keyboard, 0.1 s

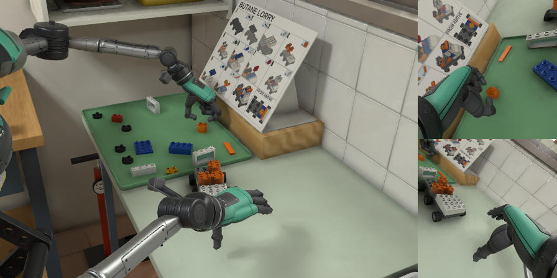R 64 610 726, 21 92 32, 68 -38 63, 96, tips 15 -12 123, 21 106 124, 4 106 125, -13 107 122, -28 104 102. L -13 637 1234, 0 100 1, -98 0 20, 19, tips 17 -23 106, 17 -70 108, 6 -44 75, -10 -40 66, -21 -39 60. Base. Camera 674, 1 49 87, 100 -1 0

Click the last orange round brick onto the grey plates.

L> f3 x1 thumb 0 3 0 index 0 -3 1 middle 0 0 2 ring 0 0 1 little 0 0 1
